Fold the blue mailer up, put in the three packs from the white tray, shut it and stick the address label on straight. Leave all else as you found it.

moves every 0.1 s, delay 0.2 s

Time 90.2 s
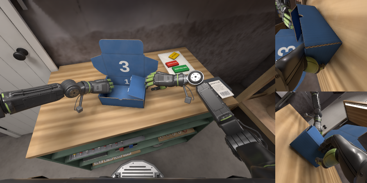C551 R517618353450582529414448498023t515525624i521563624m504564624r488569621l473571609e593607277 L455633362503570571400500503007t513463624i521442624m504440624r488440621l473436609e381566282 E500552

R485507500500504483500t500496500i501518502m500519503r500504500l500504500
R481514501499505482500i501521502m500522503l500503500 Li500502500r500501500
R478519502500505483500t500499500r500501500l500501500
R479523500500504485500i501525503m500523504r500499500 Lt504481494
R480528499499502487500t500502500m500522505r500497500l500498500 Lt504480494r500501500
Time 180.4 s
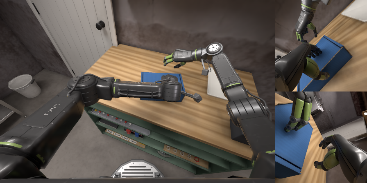C551 R552608389472585545406466506051t515515624i523581626m506581625r490540566l478539559e592586296 L542619347501597526466525409072t515495624i521408626m504408625r487410622l473409608e455574312 E500552

R545485478495516507500t500500499i500498500m500499500r499500500l500500501 L490475500500504499500t501495500i500502500m500501500e486485506
R541486477495516507500t500509499i500495499m500494499r500500499l500500499 L479474501501507499500t501487500i500503500m500502500r500504500l500504501
R533490479495516507500t499498501i500498500m500498500r500500501l500500501 L471479502502509499500t500499500i500501500m500502500l500502500
R526496481494516506500t500503500i500497500 L468485503502509498500t500495500i500504500m500503500r500504500l500504500
R522500482494517505500t500497501i500500501r500500501e521497470 L468489504502510498500t500502500i500502500l500501500
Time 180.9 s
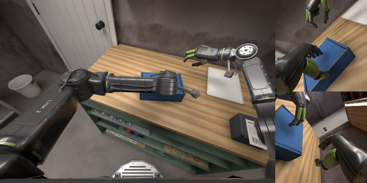C551 R575597379475583549416456531038t515522623i523575625m506575625r490540565l478539559e608588280 L537611348503597525461525411061t515490625i521414626m504412625r487413622l473411609e447569314 E500552

R520502482494517505500e520494469 L469490504502510498500t500496500r500504500l500504500
R518503482494517505500 L470490503502510498500t500499500i500502500m500502500l500502500
R517502482495517505500t500502500i500496500m500497501 L470489503502510498500t500496500i500503500r500504500l500504500e460491491
R514501485496514504500t500506499i500496499m500499500 L469490503502510498500t501486498i500508499m500505500r500503500l499503500e461490489
R510500489496510503500t500503500m500498500 L468490504502510498500t500499500i500504500m500505500e461491486
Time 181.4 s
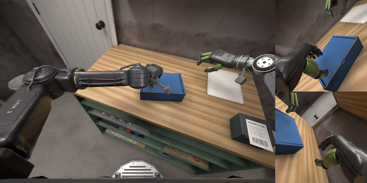C551 R588597370482586547436453561036t515521625i523573626m506573625r490540566l479539559e620585262 L521604350511595528446530422055t515486625i521417626m504415625r487418622l473417609e424566312 E500552

R505500494498505502500t500505499i500496499m500497499 L469490504502509497500t499501500i500501500m500501500e464489485
Rt500499500i500500501m500498500 L469489504502509497500t499503500i500502500m500503500r500504500l500502500e467487484
L474491503502508498500t500499500i500503500m500505500l500503500e472489485
R499498499500500500500i500501500 L481493502501506499500t500499500e482494489
L489496500500504500500t500498500m500499500e490495494
